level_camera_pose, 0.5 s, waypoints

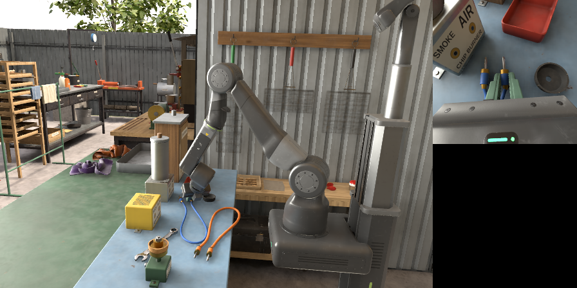R -91 601 1334, -25 72 64, 93 0 36, 15. Base. Camera 618, 1 26 97, 100 -3 0
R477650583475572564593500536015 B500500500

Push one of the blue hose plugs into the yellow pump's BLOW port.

R488635561480572566595500530000
